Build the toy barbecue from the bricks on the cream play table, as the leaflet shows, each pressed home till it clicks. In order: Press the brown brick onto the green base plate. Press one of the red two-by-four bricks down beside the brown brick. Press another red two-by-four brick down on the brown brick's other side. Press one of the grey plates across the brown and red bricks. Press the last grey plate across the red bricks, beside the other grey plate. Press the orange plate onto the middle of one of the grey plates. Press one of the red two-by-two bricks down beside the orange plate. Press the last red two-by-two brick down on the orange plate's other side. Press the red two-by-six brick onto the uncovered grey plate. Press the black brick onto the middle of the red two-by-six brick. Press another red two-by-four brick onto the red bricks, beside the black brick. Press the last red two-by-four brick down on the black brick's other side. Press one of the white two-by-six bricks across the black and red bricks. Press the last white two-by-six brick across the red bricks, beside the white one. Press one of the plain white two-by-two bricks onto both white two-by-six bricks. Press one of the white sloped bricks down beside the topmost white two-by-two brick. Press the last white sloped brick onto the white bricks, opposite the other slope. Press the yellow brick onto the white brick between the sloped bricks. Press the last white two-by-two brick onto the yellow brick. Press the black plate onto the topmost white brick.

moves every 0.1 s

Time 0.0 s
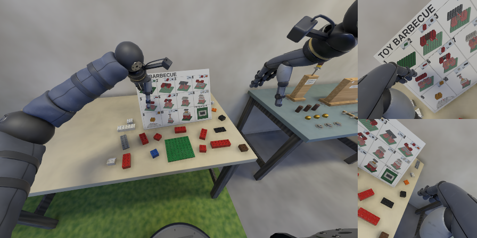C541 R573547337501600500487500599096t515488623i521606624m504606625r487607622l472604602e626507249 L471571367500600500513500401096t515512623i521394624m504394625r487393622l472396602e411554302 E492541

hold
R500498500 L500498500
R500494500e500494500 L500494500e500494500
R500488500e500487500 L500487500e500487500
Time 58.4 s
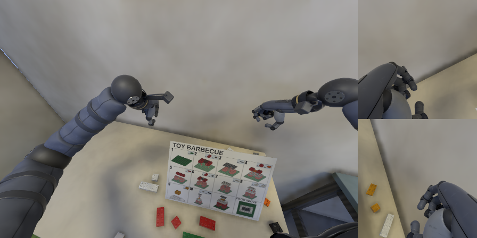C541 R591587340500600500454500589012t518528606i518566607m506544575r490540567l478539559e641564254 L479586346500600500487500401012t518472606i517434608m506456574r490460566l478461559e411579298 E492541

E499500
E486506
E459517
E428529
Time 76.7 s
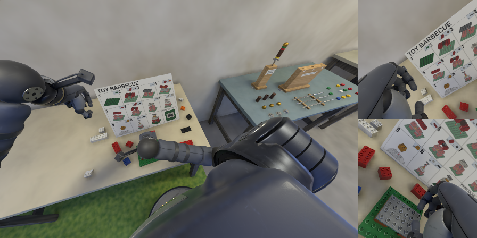C553 R466643317500600500461500592011t517529606i517566608m507543574r491540566l479539560e548630297 L426582322500600500537500407012t518472606i517434608m506456574r490460566l478461559e390576247 E463553

R516458537500494500500t500499500
R518462541500492500500
R519466544500491500500
R521468546500491500500
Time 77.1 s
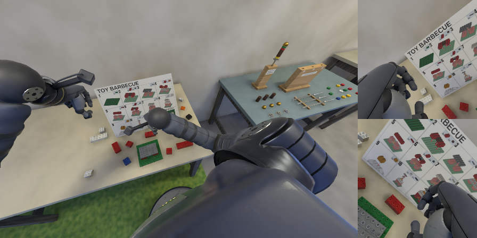C553 R473626334500600500451500587012t518528606i517566608m507543574r491540566l479539560e551624310 L426582322500600500537500407012t518472606i517434608m506456574r490460566l478461559e390576246 E463553

R521471547500490500500
R522473548500489500500
R522475549500489500500
R523476549500489500500
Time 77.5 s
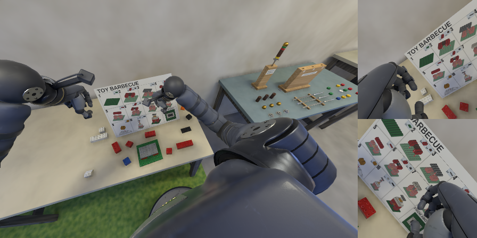C553 R483613355501600499438501578012t518528606i517566608m507543574r491540566l479539560e559615322 L426582322500600500537500407012t518472606i517434608m506456574r490460566l478461559e390576246 E463553

R523477549500488500500
R523478550500487501500
R524480550501487501500
R525481550501488500500
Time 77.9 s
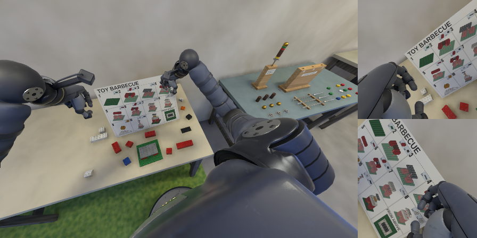C553 R493604377500600499424501565012t518528606i517566608m507543574r491540566l479539560e566604331 L426582322500600500537500407012t518472606i517434608m506456574r490460566l478461559e390576246 E463553

R525482551500488500500
R526485551500488500500
R527489551501488500500
R528496548501488500500
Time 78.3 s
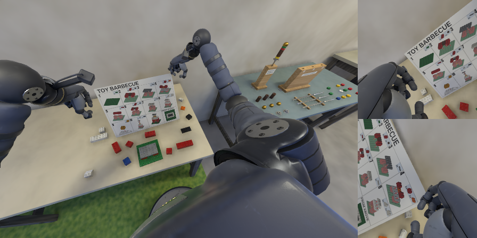C553 R505597400501600499413501549012t518528606i517566608m507543574r491540566l479539560e566592339 L426582322500600500537500407012t518472606i517434608m506456574r490460566l478461559e390576246 E463553

R526515537501490500500
R522535522501492500500
R513549504501493500500
R504555490501494500500
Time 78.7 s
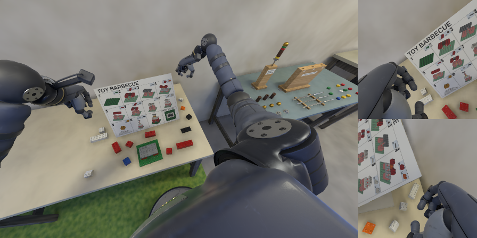C553 R514610410500600499407500537012t518528606i517566608m507543574r491540566l479539560e568592339 L426582322500600500537500407012t518472606i517434608m506456574r490460566l478461559e390576246 E463553

R499558483500495500500
R497557483500496500500
R497557486500496500500
R497556489500497500500
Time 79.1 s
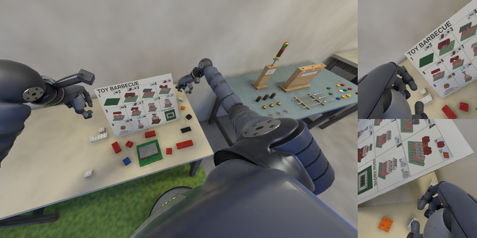C553 R513635404500600499405500530012t518528606i517566608m507543574r491540566l479539560e570603330 L426582322500600500537500407012t518472606i517434608m506456574r490460566l478461559e390576246 E463553

R498550492500498500500
R499542495501498500500
R500531497
R500522498500499500500
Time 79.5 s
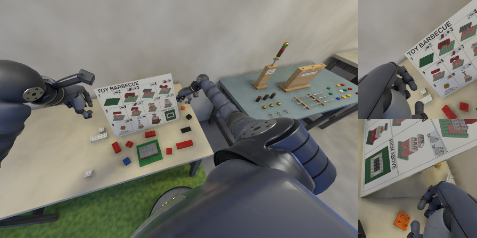C553 R513654401500600500404500527012t518528606i517566608m507543574r491540566l479539560e569608326 L426582322500600500537500407012t518472606i517434608m506456574r490460566l478461559e390576246 E463553

R500512499
R499505500
R500502500
hold
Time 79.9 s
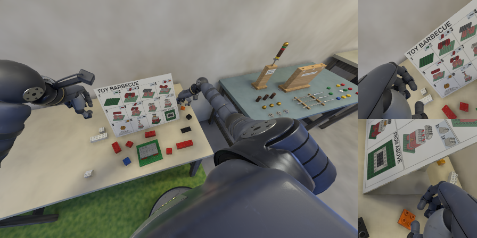C553 R513658401500600499404500527012t518528606i517566608m507543574r491540566l479539560e568609326 L426582322500600500537500407012t518472606i517434608m506456574r490460566l478461559e390576246 E463553

hold
R500507500
R500514499
R499517499
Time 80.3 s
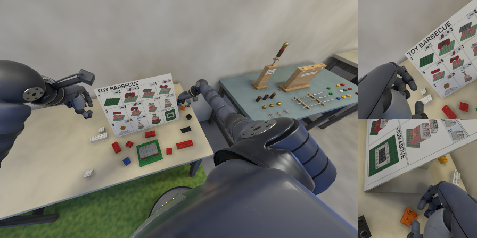C553 R513662401500600499404500527012t518528606i517566608m507543574r491540566l479539560e567609325 L426582322500600500537500407012t518472606i517434608m506456574r490460566l478461559e390576246 E463553

R500515500501500500500
R500511500
R500506500
R500502500
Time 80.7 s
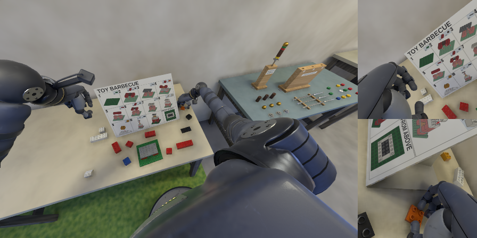C553 R513666401500600500404500527012t518528606i517566608m507543574r491540566l479539560e566610325 L426582322500600500537500407012t518472606i517434608m506456574r490460566l478461559e390576246 E463553

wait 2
Rt500505500i501495500
hold
Ri501495500
R500501500t500499499i500499499
Rt500501498i500497498m500500499r500500499l500500499
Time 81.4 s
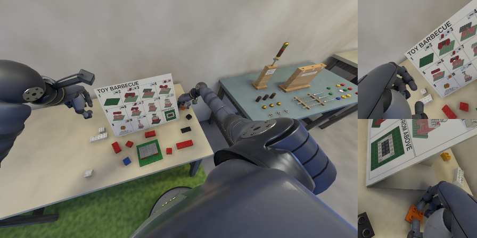C553 R513666401500600500404500527007t517530607i518562608m507543574r491540566l479539560e566610325 L426582322500600500537500407012t518472606i517434608m506456574r490460566l478461559e390576247 E463553

Rt501504497i501495497m500500497r500500497l500500497
Rl501500497
Rt500505498i501494498m500500497r500500497
Rm500500497r500500497l501501498
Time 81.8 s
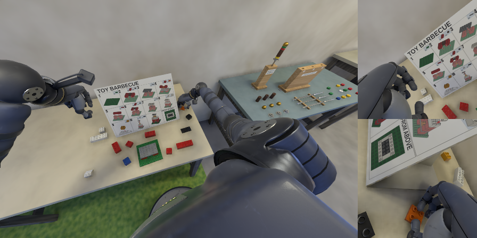C553 R513666401500600500404500527007t518531606i518562607m507543571r491540563l479539557e565610325 L426582322500600500537500407012t518472606i517434608m506456574r490460566l478461559e390576246 E463553

Ri501494498m500500497l500500498
Rm500500497r499500497l500500498
R500494500m500500497r499500497l500500498
R500484500m500500497l500501498
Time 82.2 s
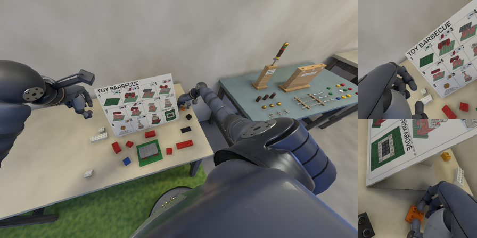C553 R513665401500600500404500527007t518531606i518562608m507543567r490540560l479540554e566610325 L426582322500600500537500407012t518472606i517434608m506456574r490460566l478461559e390576246 E463553

R500468501500499500500m500500497r500501497l500501498
R501451503
R501441506500499500500
R502440508500498500500m500501499r500501499l500501499
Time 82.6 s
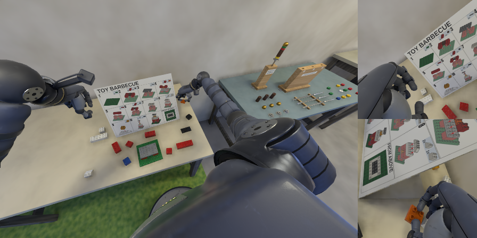C553 R513646402500600501403500525007t518531606i518562608m507543564r490541557l478541552e570606328 L426582322500600500537500407012t518472606i517434608m506456574r490460566l478461559e390576246 E463553

R502441511499497500500
R502442513499497500500
R502442515500497500500m500501499r500502499l500500499
R501442515500497500500
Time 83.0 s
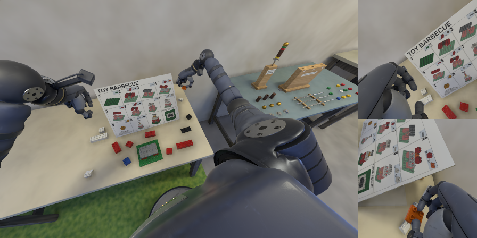C553 R514620408500600500402500521008t518531606i518562608m507545563r490542556l478542551e568595337 L426582322500600500537500407012t518472606i517434608m506456574r490460566l478461559e390576246 E463553

R497442510500496500500
R491443502500496500500
R483452487500495500500
R475469468500494500500
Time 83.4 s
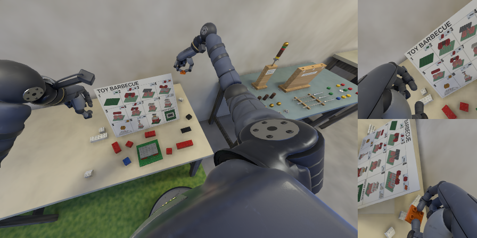C553 R510596408500600501401500515008t518531606i518562608m507545562r490543556l478542551e563584344 L426582322500600500537500407012t518472606i517434608m506456574r490460566l478461559e390576246 E463553

R471487454499493500500e495516494
R471500449499492500500
R472509447499492500500
R474514447499492500500
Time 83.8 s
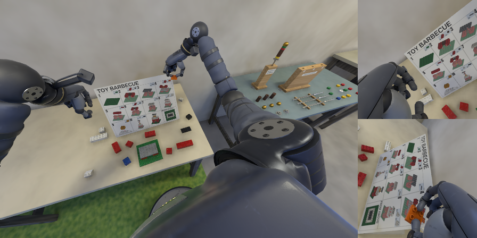C553 R498594387501600500400501504008t518531606i518562608m507545562r490543556l478542551e562592341 L426581322500600500537500407012t518472606i517434608m506456574r490460566l478461559e390575246 E463553

R474517448499491500500e508516488
R474520448499491500500e508514488
R476522448499492501500
R476524448499492501500
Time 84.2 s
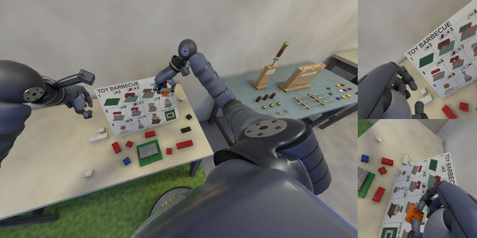C553 R486602364500600500400500491008t518531606i518562608m507545562r490543556l478542551e563600335 L426582322500600500537500407012t518472606i517434608m506456574r490460566l478461559e390576246 E463553

R477525450499492500500
R477526451500492500500
R478529452500493500500
R479531453499493501500
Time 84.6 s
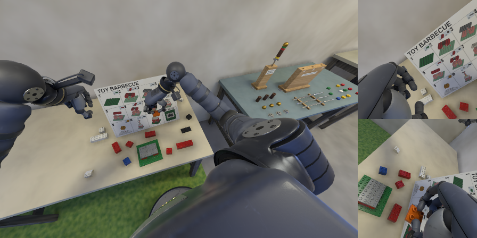C553 R476614342501600501402501479008t518531606i518562608m507545562r490543556l478542551e561608328 L426582322500600500537500407012t518472606i517434608m506456574r490460566l478461559e390576246 E463553

R480533455499494501500
R481536457500494500500e493522477
R483540460500495500500e494522475
R484544464500496500500
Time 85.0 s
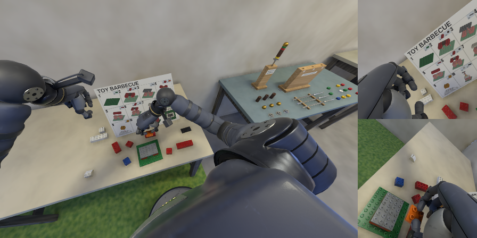C553 R468630323501600500404501471008t518531606i518562608m507545562r490543556l478542551e558617319 L426582322500600500537500407012t518472606i517434608m506456574r490460566l478461559e390576246 E463553

R487544470500497500500
R491541479500497501500
R495535487
R498527494
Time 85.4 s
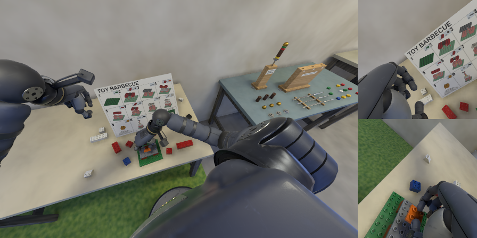C553 R463648314500600500406500467008t518531606i518562608m507545562r490543556l478542551e559623310 L426582322500600500537500407012t518472606i517434608m506456574r490460566l478461559e390576247 E463553

R500517498
R500509499
R500504500
hold
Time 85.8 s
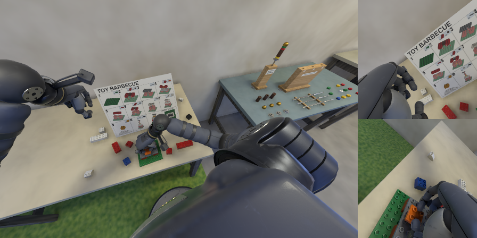C553 R463653313500600500406500467008t518531606i518562608m507545562r490543556l478542551e560624308 L426582322500600500537500407012t518472606i517434608m506456574r490460566l478461559e390576246 E463553

hold
R502503500500498500500
R503506500500496500500
R502507500
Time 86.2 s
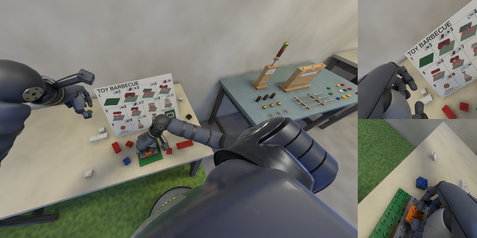C553 R464655313500600500407500464008t518531606i518562608m507545562r490543556l478542551e560623309 L426582322500600500537500407012t518472606i517434608m506456574r490460566l478461559e390576247 E463553

R500505500
R500505500
R500504500
hold
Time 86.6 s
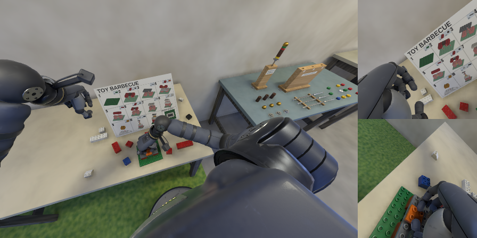C553 R464657313500600500407500463008t518531606i518562608m507545562r490543556l478542551e561623308 L426582322500600500537500407012t518472606i517434608m506456574r490460566l478461559e390576247 E463553

hold
R500500500
R500500500500499500500
hold
R500501500
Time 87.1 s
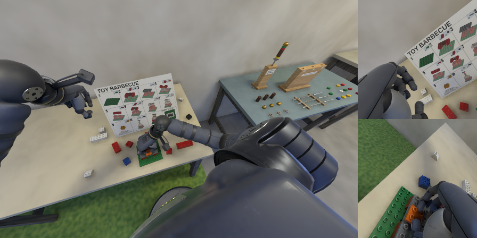C553 R464657313500600500407500463008t518531606i518562608m507545562r490543556l478542551e561623308 L426582322500600500537500407012t518472606i517434608m506456574r490460566l478461559e390576246 E463553

hold
hold
R500504500
R500507500
R501509500
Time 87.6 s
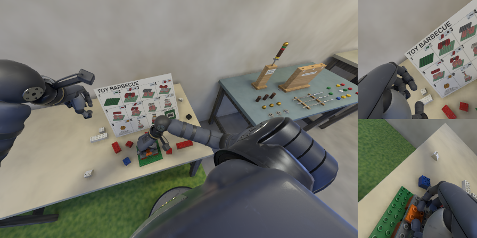C553 R463657313499600500407499462008t518531606i518562607m507545562r490543556l478542551e560623308 L426581322500600500537500407012t518472606i517434608m506456574r490460566l478461559e389576247 E463553

R501511500
R501512500
R501513500
hold
hold
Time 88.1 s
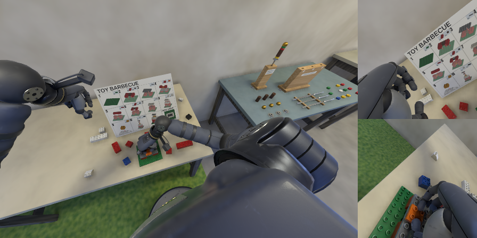C553 R463657314498600500407499462008t518531605i518563606m507545562r490543556l478542551e560623309 L426581322500600500537500407012t518472606i517434608m506456574r490460566l478461559e389576247 E463553

R501506500t500502500i500496500
R501501501t500500501i500499500
R501501501t500498500i500501500
Ri500502500
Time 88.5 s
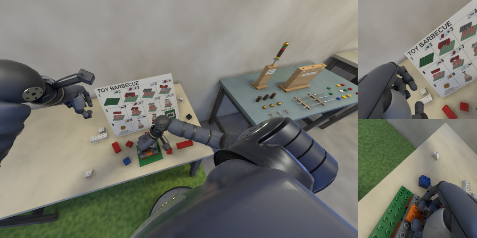C553 R464657313500600500407500462009t518530606i518563606m507545562r490543556l478542551e561623309 L426582322500600500537500407012t518472606i517434608m506456574r490460566l478461559e390576246 E463553

R500500500
R500498500
R499495499
R498493499t500499500m500499503r500499502l500499501
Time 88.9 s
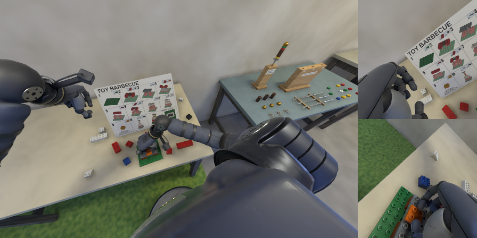C553 R464656313500600500407500463011t518529606i518565607m507545563r490543556l478542551e561623309 L426581322500600500537500407012t518472606i517434608m506456574r490460566l478461559e390575246 E463553

R499495499m500499506r500497503l501498505
R500498499t500499501i500501501r500498506l501499504
Rm500500506r500499504l501498504
Rm500500506l500499504
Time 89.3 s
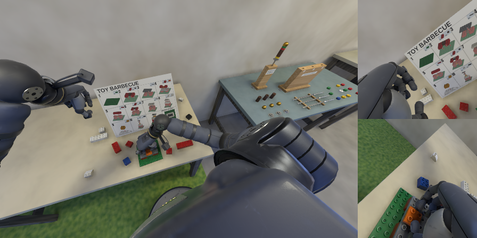C553 R464655313500600500407500462012t518528606i518566608m507544570r490541561l479539556e560623309 L426581322500600500537500407012t518472606i517434608m506456574r490460566l478461559e390576246 E463553

Rt500504500i500496500m500500505r500500505l500499504
Rt500505500i500495500
Ri500495500
Ri500496500
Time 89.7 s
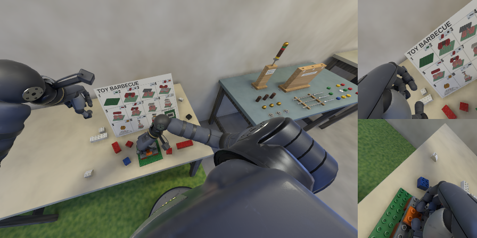C553 R464655313500600500407500463005t518532606i518561608m507544574r490540566l478539559e560623309 L426582322500600500537500407012t518472606i517434608m506456574r490460566l478461559e390576247 E463553

Rt499502500i500498500
hold
Rt500499499i500498499
Rt501502498i501496498m500500498r500500498l501501499
Rt500499500i500499500m499500500r499500500l501500500
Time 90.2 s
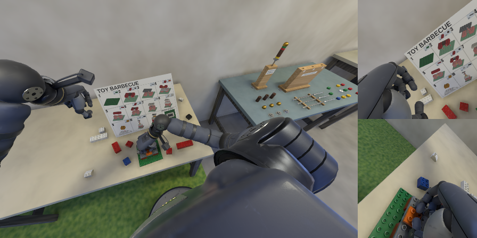C553 R464655313500600500407500463002t518534606i519558607m507544573r490540566l479539559e560623309 L426582322500600500537500407012t518472606i517434608m506456574r490460566l478461559e390576246 E463553

R500502500t500502500i500498500m499500500r500500499
R500505500t500500501i500502501m500500502r500500501l500500501
R500507500i500502501e500503495
R501508500m500500501
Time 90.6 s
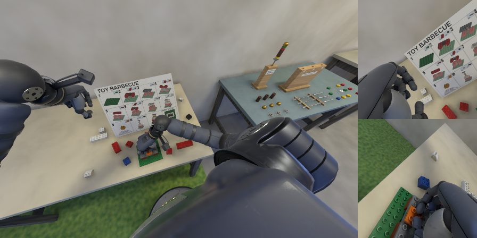C553 R463656313500600500407500463000t518535606i519557606m506544574r490540566l479539559e560623308 L426582322500600500537500407012t518472606i517434608m506456574r490460566l478461559e390576247 E463553

R502510500t500500501
R502512500i499503502
R502514500i499503503
R502515500
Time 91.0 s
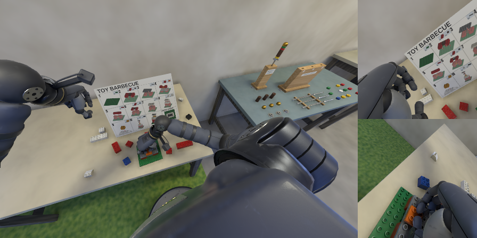C553 R463657314498600500407499463000t517536604i519557605m506544574r490540566l479539560e560624308 L426581322500600500537500407012t518472606i517434608m506456574r490460566l478461559e389576247 E463553

Ri499502503
Rt501502501i500500502m500500498r500500498l500500498
Rt501503500i500499501m500500497r500500497l501500497
Rm500500497
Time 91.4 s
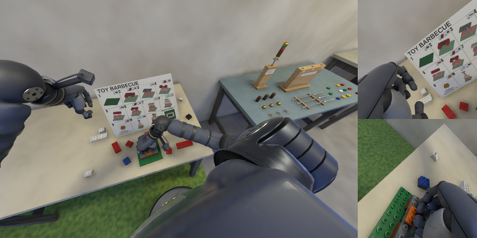C553 R463657314498600500407499463000t518538602i519556603m506544572r490540564l479539557e560624308 L426582322500600500537500407012t518472606i517434608m506456574r490460566l478461559e389576247 E463553

Rm500500497r500500497l501501497
R505515499t500500502m500500497r500500497
R506516497
R506516496m500500497r500500497l500500498
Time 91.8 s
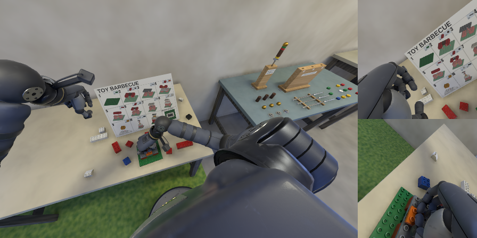C553 R463657313498600500407498463000t517540601i519556602m506544569r490540561l479540555e560624308 L426581322500600500537500407012t518472606i517434608m506456574r490460566l478461559e390576247 E463553

R506516496
Rm500500497r500501497l500500498
hold
Rm500500497r499501498l500501498
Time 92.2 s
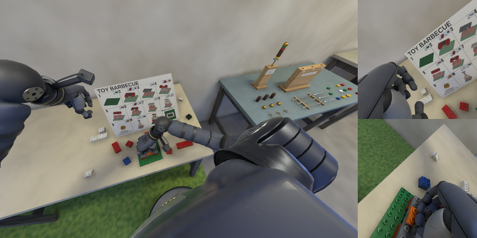C553 R463657313498600500407498463000t516540601i520555602m506544566r490541558l479540552e561624308 L426581322500600500537500407012t518472606i517434608m506456574r490460566l478461559e390576247 E463553

R506515497
hold
R505515500m500501498r500501499l500501499
R504515504
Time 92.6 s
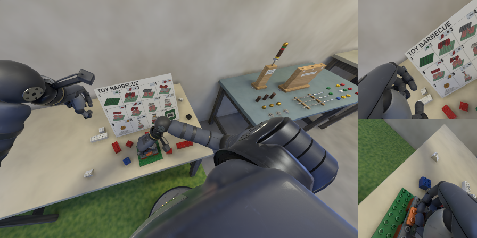C553 R463657313498600500407498463000t517541601i520555601m506545563r490542556l478541551e561624308 L426581322500600500537500407012t518472606i517434608m506456574r490460566l478461559e390576247 E463553

R503515506
R502515507
R503515507
hold
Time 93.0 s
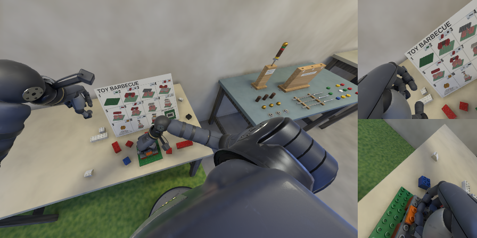C553 R463658314498600499407498462000t519541600i520555601m506545562r490542556l478542551e560624309 L426581322500600500537500407012t518472606i517434608m506456574r490460566l478461559e389576247 E463553

Rt499497505i499502505m500500501l500500501
Rr500501501
R503513505i499501504m500500502
R502506503t499495505i499502504m500499503r500499502l501499502
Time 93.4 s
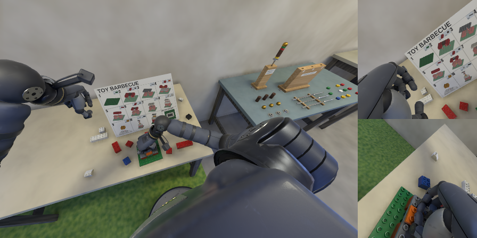C553 R463657314499600500407499462000t519542601i520555602m506545564r490543557l478542552e560624309 L426581322500600500537500407012t518472606i517434608m506456574r490460566l478461559e389576247 E463553

R501498501t499493505i499504504m500500504r500497504l501499503
R500490500t499492505i499506505m500500506r500499504l500499505
R501485500t499493503m500500504r500499507l500499503
R501488500t499497501m500500503
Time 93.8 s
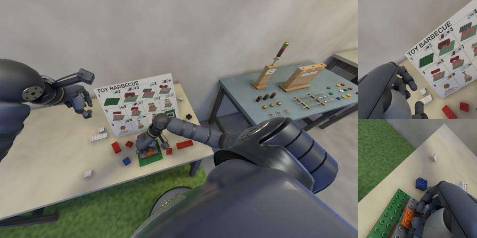C553 R463653313500600500407500463004t518534606i519560607m506544570r490540564l478540556e560623309 L426581322500600500537500407012t518472606i517434608m506456574r490460566l478461559e390575246 E463553

Rm500499505l500500502
hold
Rr500500501
R500501500t500496500i499504500l501500501
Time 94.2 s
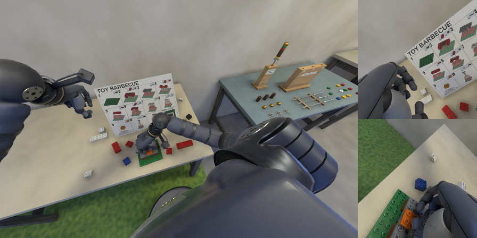C553 R463652313500600500407500463004t518533606i518561608m506543574r490540566l478540558e560623310 L426581322500600500537500407012t518472606i517434608m506456574r490460566l478461559e390575246 E463553

R502503500500499500500t500495500i499505500
R504506501500498500500l501499502
R503508501l500499501
R501508500500499500500
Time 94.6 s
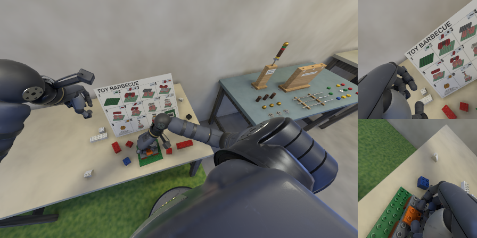C553 R464655314500600500408500461011t518528606i518566608m506543574r490540566l479539559e561623309 L426581322500600500537500407012t518472606i517434608m506456574r490460566l478461559e390575246 E463553

R500507499
R500505499
R500503500
hold
